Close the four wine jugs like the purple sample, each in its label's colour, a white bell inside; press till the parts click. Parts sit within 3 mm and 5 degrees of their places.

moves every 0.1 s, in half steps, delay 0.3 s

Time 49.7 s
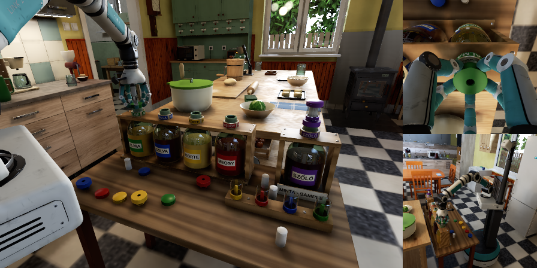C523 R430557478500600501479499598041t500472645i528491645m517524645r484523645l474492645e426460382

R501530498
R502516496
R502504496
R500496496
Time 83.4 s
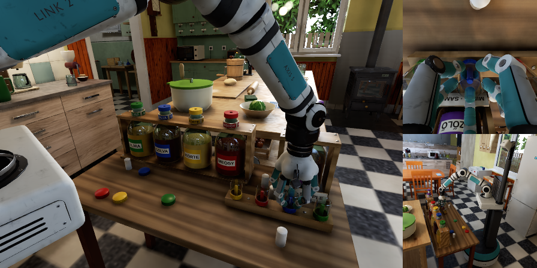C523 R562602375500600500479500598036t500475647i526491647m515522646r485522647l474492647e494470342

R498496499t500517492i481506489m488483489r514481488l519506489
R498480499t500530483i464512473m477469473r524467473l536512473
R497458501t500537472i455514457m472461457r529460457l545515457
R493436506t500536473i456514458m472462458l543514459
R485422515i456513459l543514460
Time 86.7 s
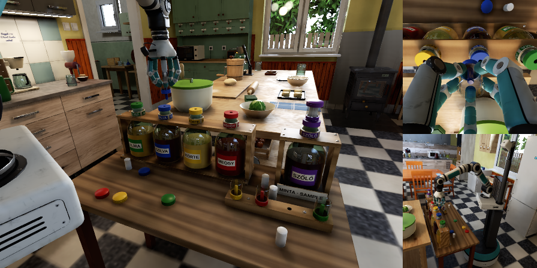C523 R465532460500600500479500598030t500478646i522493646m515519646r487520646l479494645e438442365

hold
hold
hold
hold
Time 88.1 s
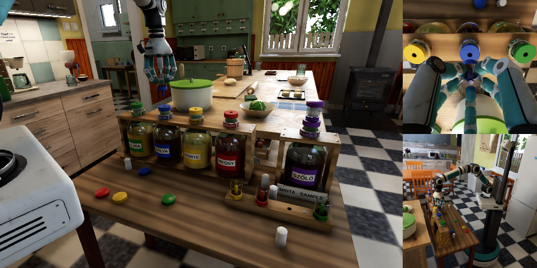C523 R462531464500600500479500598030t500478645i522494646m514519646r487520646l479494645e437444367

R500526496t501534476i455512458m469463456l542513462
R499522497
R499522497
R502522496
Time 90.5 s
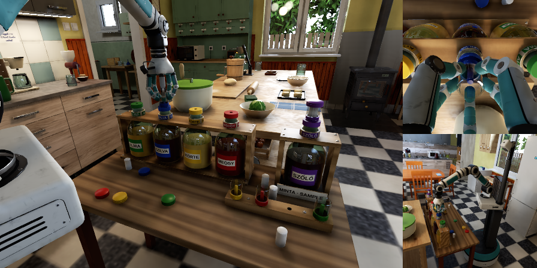C523 R462547464500600501479499598034t500476646i524494646m515520646r485520647l477493646e438448371

R505438483t500496500i503499499m502502499r498503499l496499500
R513434464t500490501i508497500m504506500r495507500l490497501
R528456436500498500500t500489501i510496501m506508500r494509500l489496501
R542486414500494500500t500492501m504506501r496506500
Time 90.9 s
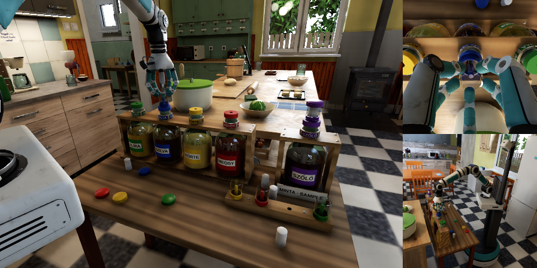C523 R463541463500600501479499598037t500476645i525493646m517522647r483522647l477493645e438447370

R552514405499494502500r498503500
R556534411499494502500
R559546419498492499500t500499500i501499500m500501500
R559552423499494497500
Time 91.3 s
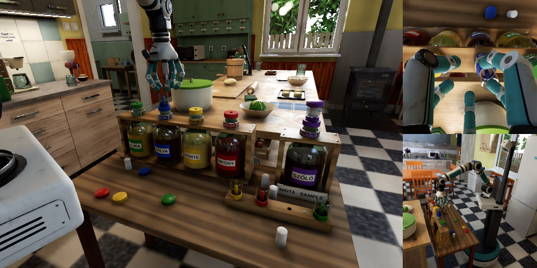C523 R470534449500600501476499597056t500464646i534490646m521529646r479529646l466489646e438438359

R561556426500496500500
R562560429500496500500
R563562431
R562562433498498499500
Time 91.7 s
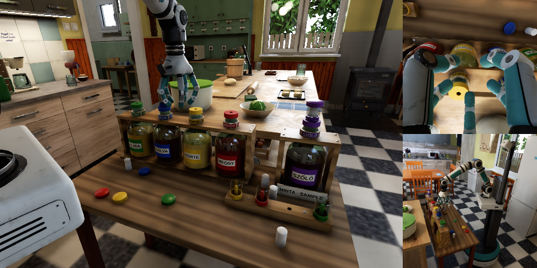C523 R483545431500600501472499596057t500463646i535489646m521530647r478529646l465489646e442434351

R563564436500498500500
R564564438501498498500
R565564437
R566562439
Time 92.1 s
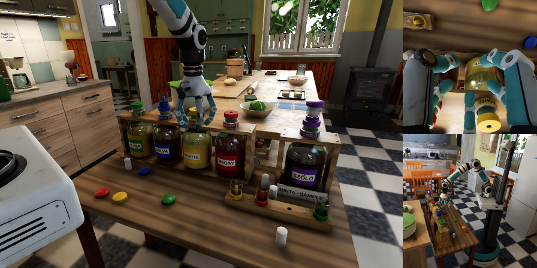C523 R496559417499600500470500595057t500463646i535489646m521530647r478529646l465489646e449435350

R566564439500498500500
R566564439
R559558445
R551550452
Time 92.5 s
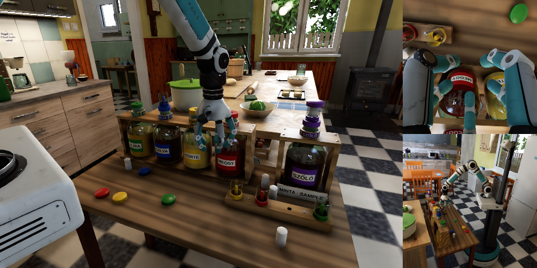C523 R511574404499600500469499595057t500463646i535489646m521530647r478529646l465489646e459440350

R538536462
R526524474
R515512487
hold
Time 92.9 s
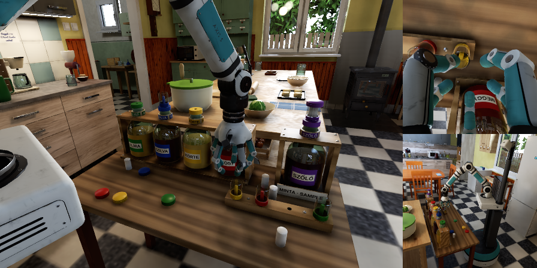C523 R523586393499600500468499595058t500463646i535489646m521530647r478529646l465489646e470447349

hold
hold
hold
hold
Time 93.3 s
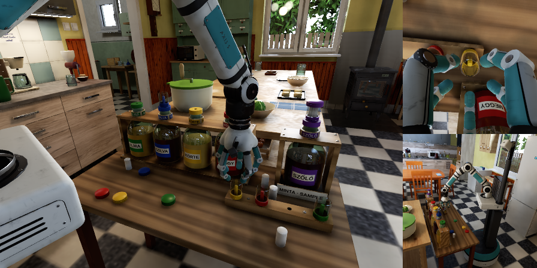C523 R526589390499600500468499595058t500463646i535489646m521530647r478529646l465489646e474449349

R498498499
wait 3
R499520497t500503500i497501500m498497500r502498500l503501500
R499542497t500505500i496501500m497496500r503497500l504501500
R501552498501502498500i496501500m497496500r503497500
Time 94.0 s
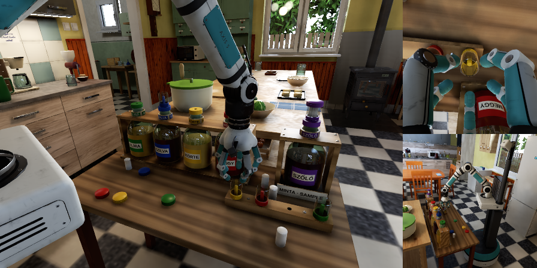C523 R526589391499600500468500595058t500463646i535489646m521530647r478529646l465489646e473449349

R499546497t500505500i496501500m497496500r503496500l504501500
R499532497500500500500t500505500i496501500m497496500r502496500l504501500
R498518499t500505500i496501500m497496500r502496500l504501500
R500508500t500505500i496501500m497496500r503496500l504502500
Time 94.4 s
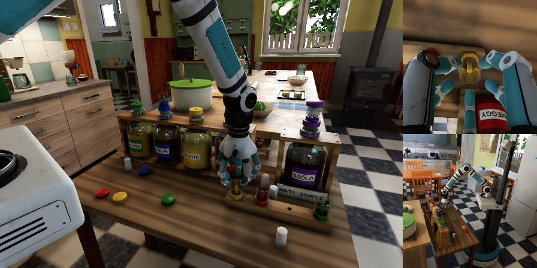C523 R526596391500600500469500595050t500467646i532490646m519527647r481527646l468490646e476453351

Rt500505500i496501500m497496500r503497500l504502500
R499498497t500505500i496501500m497496500r503496500l504502500
Rt500499500i496502500m497495500r503496500l504501500
Rt500499500i496502500m500499499r499500500l504501500
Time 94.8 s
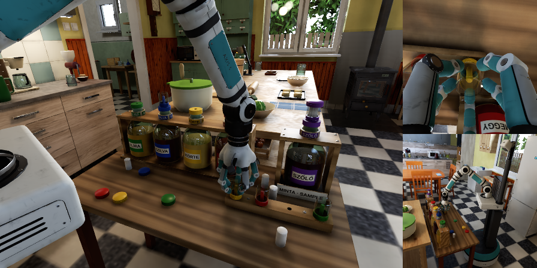C523 R526602391500600500469500595039t500473646i528491646m516522647r483523646l473491646e478457353

Rt500502499i500501500m499498499r501499499l501500500
R499496497t500517492i481506489m487482488r513483489l519507489
R499480497t500530482i464512473m476467471r523468473l536512473
R500458500t500537473i455514458m471460455r528461458l545515458
R495436507i456514460l544515459
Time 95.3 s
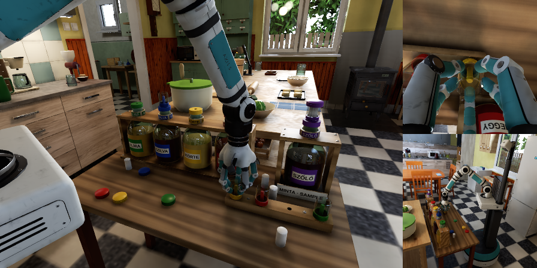C523 R526602391500600500469500595035t500474647i524492647m515520647r484521647l476492647e478457353

R488420517t500535474l543515460
R478412536i458514461m473460456
R468412554
R462414562
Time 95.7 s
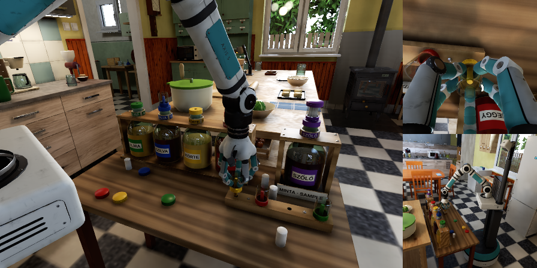C523 R525594391500600500469500595030t500478646i522493645m513519646r486519646l478492645e475452351

R461416564
R461416564
R463418565
R464418567
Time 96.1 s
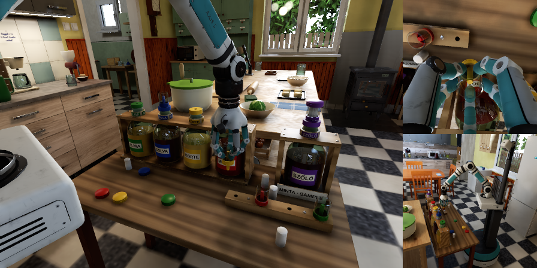C523 R519575402500600500469500595030t500478646i522493645m513519646r486519646l478492645e465443350

R464418567i458515462r527461458l542516460
R463420569
R463422571
R464426574
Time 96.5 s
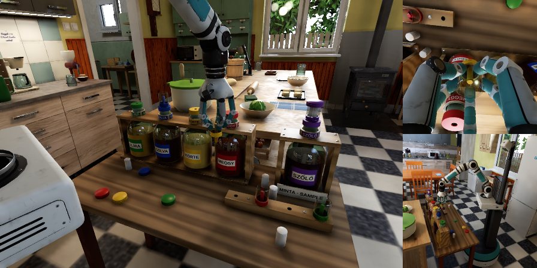C523 R511557417500600500469500595030t500478646i522493645m513519646r486519646l478492645e456439351

R465432576
R466444573
R467458566
R473472552
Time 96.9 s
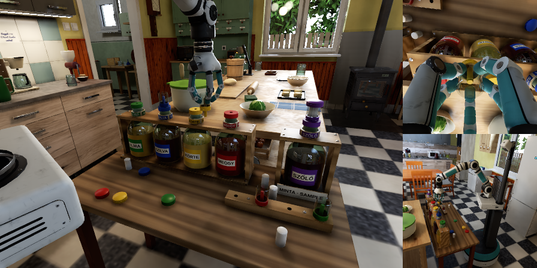C523 R503540433500600500469500595030t500478645i522493645m513519646r486519646l478493645e451438354

R480484535
R489490515i458515462m474459455l542516461
R497496503
hold
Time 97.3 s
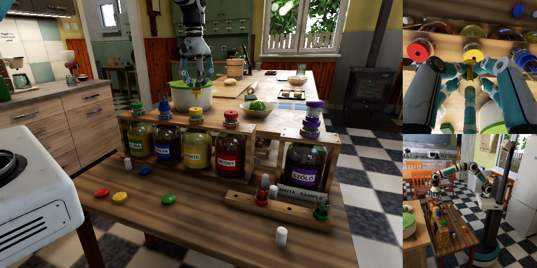C523 R496531448500600500469500595030t500478645i522493645m513519646r486519646l478493645e449443361

R502498496
hold
hold
hold
R502498494
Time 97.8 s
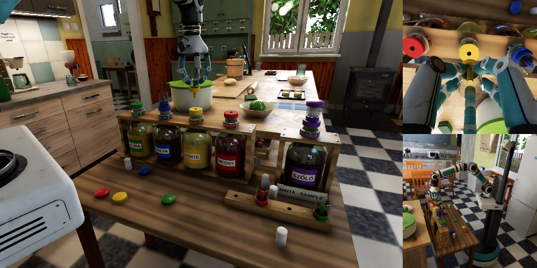C523 R494530451500600500469500595030t500478645i522493645m513519646r487519646l478493645e449443362

hold
hold
hold
R500514496i459516463r526460457l542517461
R500534496
